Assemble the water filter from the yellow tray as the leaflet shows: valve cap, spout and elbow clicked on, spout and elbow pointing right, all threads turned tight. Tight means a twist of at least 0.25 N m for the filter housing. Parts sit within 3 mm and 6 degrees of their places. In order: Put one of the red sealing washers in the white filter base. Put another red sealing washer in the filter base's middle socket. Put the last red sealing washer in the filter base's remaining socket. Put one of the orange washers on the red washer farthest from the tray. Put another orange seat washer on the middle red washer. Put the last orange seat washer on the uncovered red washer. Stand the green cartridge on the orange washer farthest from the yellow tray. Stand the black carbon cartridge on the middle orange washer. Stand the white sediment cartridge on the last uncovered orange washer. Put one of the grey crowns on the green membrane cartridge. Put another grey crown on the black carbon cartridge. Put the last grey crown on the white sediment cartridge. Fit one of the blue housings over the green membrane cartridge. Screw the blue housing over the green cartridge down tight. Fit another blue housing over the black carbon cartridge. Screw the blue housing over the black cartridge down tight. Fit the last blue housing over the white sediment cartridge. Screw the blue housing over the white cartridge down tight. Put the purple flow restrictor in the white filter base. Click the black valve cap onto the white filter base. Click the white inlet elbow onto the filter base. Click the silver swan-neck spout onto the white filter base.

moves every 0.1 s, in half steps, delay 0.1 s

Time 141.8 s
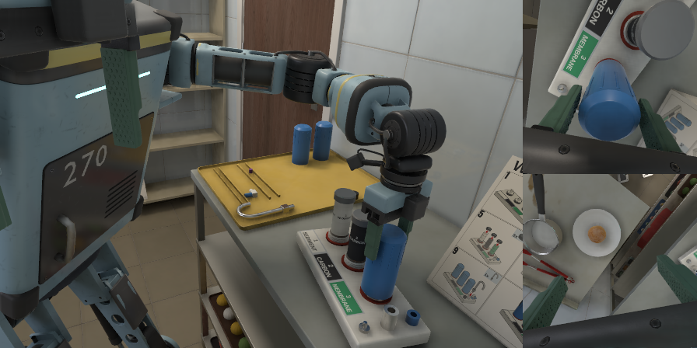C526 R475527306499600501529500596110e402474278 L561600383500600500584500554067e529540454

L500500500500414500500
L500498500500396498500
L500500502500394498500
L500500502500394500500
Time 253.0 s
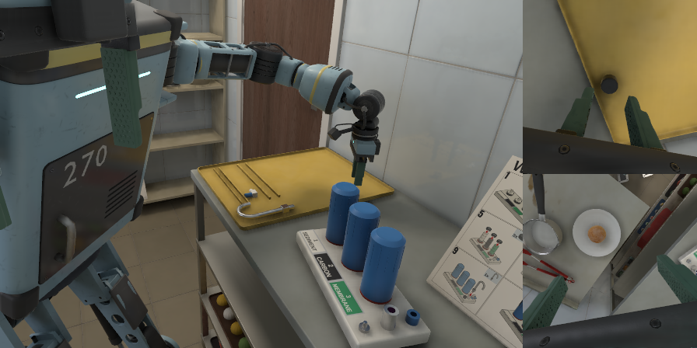C526 R475527306499600501529500596110e402474278 L574618485500600500507500600039e505544514

L500502500
L500516500
L500532498
L498538498
L500536498
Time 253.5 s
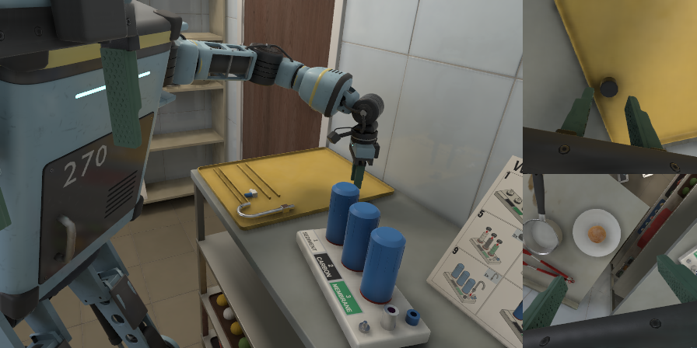C526 R475527306499600501529500596110e402474278 L574622485500600500507500600039e505545514

L500530500
L500520500
L498510500
L500504500
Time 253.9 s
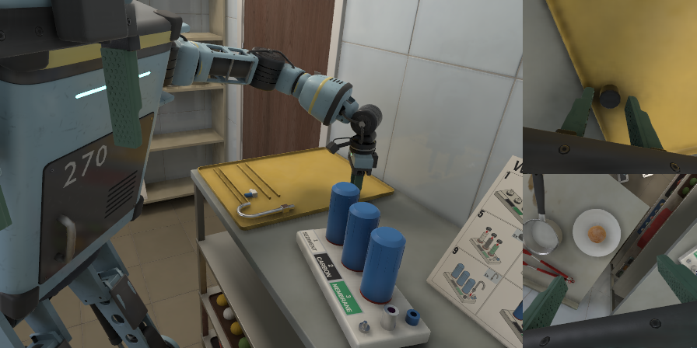C526 R475527306499600501529500596110e402474278 L573629485500600500507500600039e506548512

hold
L500500500500500500476
hold
hold
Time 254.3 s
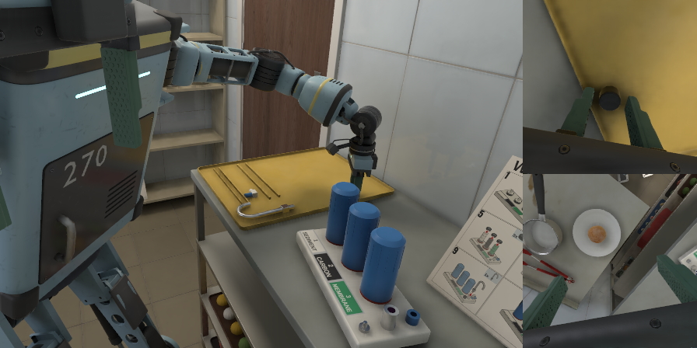C526 R475527306499600501529500596110e402474278 L573629485500600500507500600037e506548512

hold
hold
hold
L500478500
L500454498
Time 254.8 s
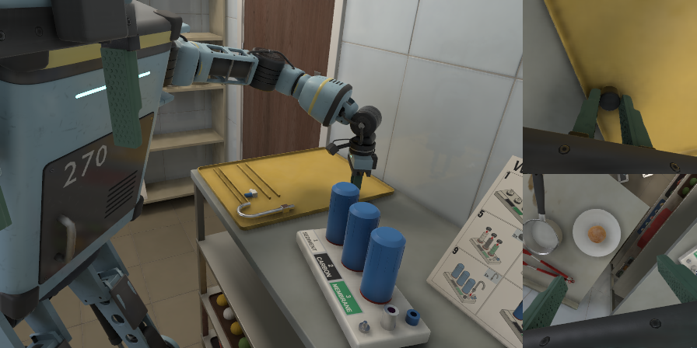C526 R475528306499600501529500596110e402474278 L573629485500600500507500600024e506548512

L499432496
L498418491e494466511
L496410481
L492406470500500502500
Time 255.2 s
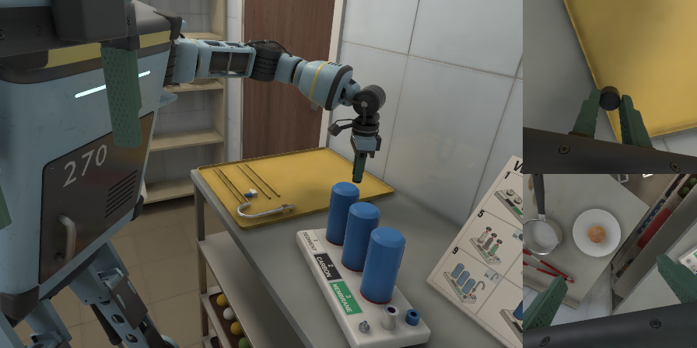C526 R475527306499600501529500596110e402474278 L573612484501600500507500600024e504543515

L491410457500498502500
L489414445
L488426430
L486436421500498500500
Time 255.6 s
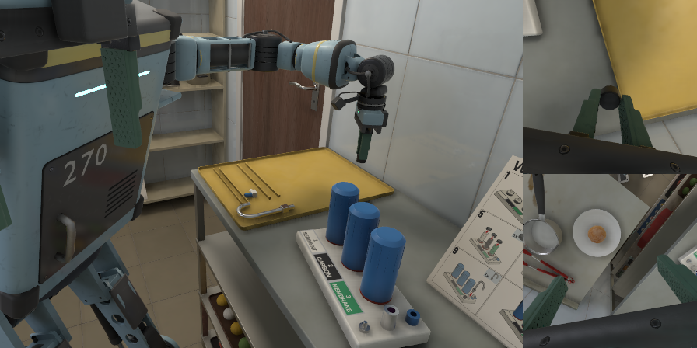C526 R475527306499600501529500596110e402474278 L571593473500600500506500600024e505537515

L483448415
L482456410500498502500e527480467
L481466406500496502500
L482474402500496500500
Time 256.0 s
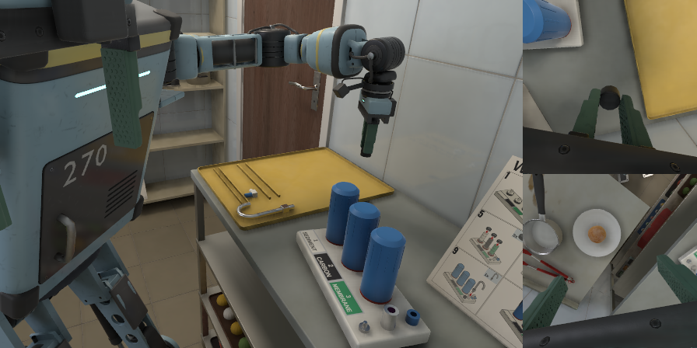C526 R475528306499600501529500596110e402474278 L567582454500600500504500600024e511533508

L482480400
L480486398498498500500
L480492398498496500500
L480496398500496500500
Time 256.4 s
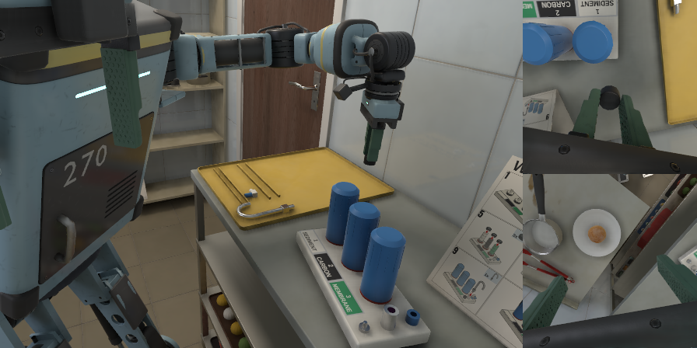C526 R475527306499600501529500596110e402474278 L563578432500600500502500600024e518531497

L480500400500496500500e529492428
L480500400500496500500e525490428
L480500398498496500500
L480502398498496500500
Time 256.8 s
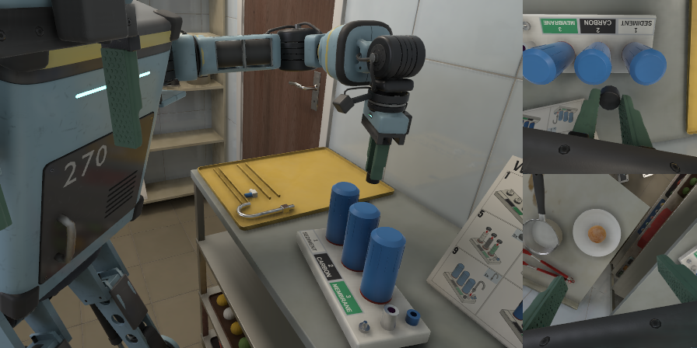C526 R475528306499600501529500596110e402474278 L559578409500600500499500600024e525530481

L482502400
L480508400500498500500
L480520402500496500500
L481532404
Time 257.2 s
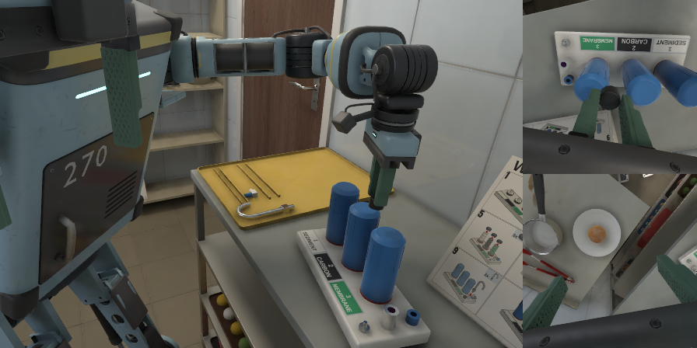C526 R475527306499600501529500596110e402474278 L555579387500600500496500600024e529530462

L483546413
L485560423498498498500
L487576436
L492586451
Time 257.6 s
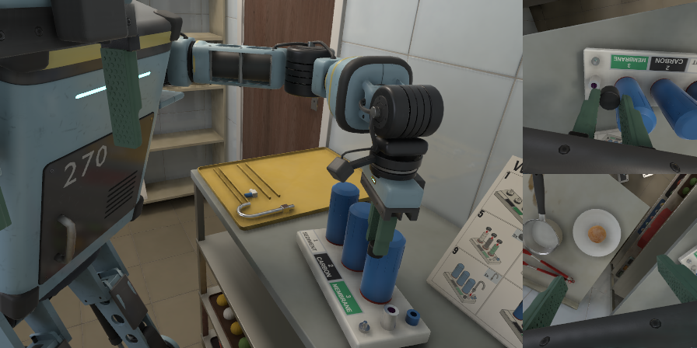C526 R475527306499600501529500596110e402474278 L551591368500600500494500600024e528535444

L494592468500500500500
L497588483
L500574492
L501552496
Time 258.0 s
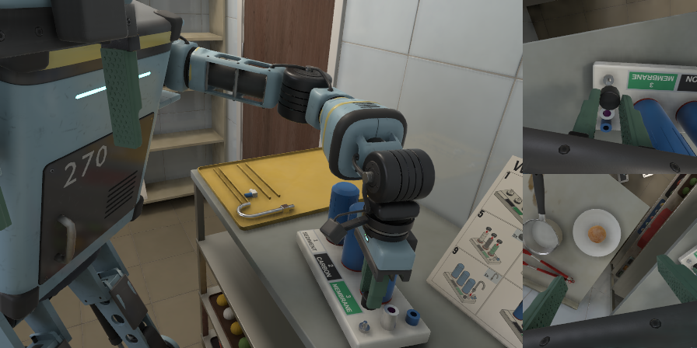C526 R475528306499600501529500596110e402474278 L550610362499600500494500600024e526545435

L500526500
hold
hold
L502506502
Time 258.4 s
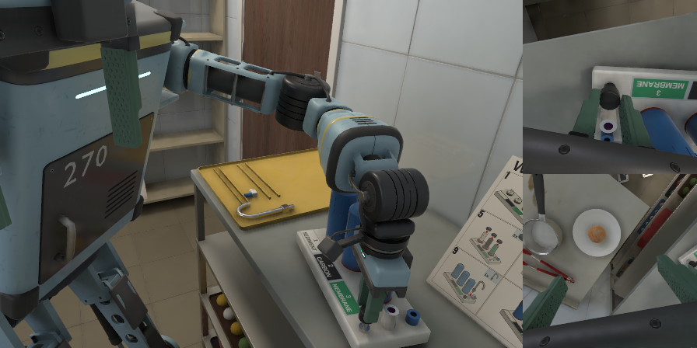C526 R475527306499600501529500596110e402474278 L550615362500600500494500600024e525549434

L504514503
L502516500498500500500
L500512500
L500510500
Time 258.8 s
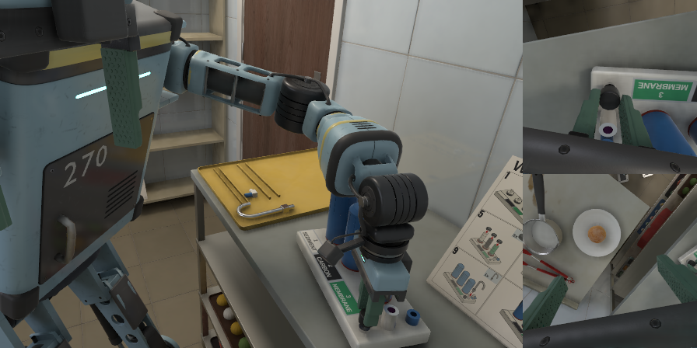C526 R475528306499600501529500596110e402474278 L550618362500600499494501600024e525550434

L500508500
L502506500
hold
hold
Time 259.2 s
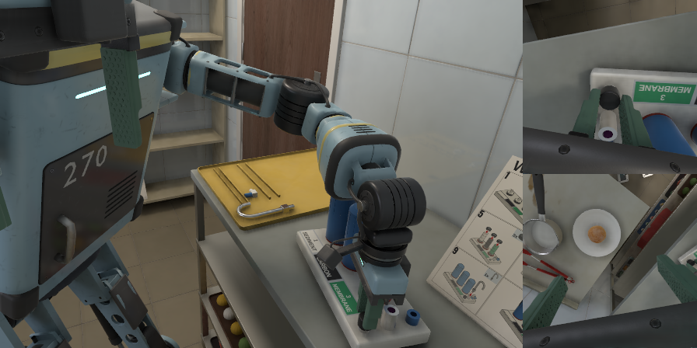C526 R475527306499600501529500596110e402474278 L550619362500600499494501600024e525551434

L500506500
L500512500
L502516500
L502518500
hold
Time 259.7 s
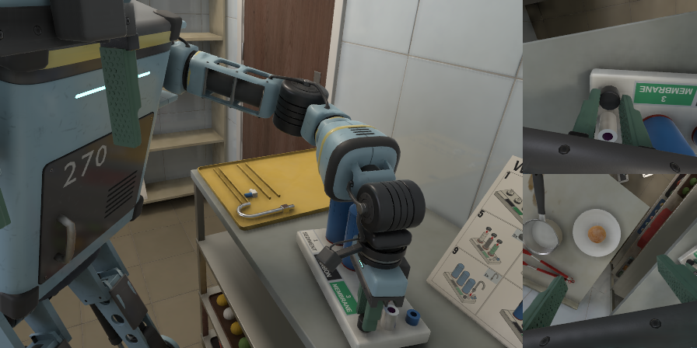C526 R474527306499600501529500596110e402474278 L550620362500600499494501600024e524551434

hold
hold
hold
L502506500
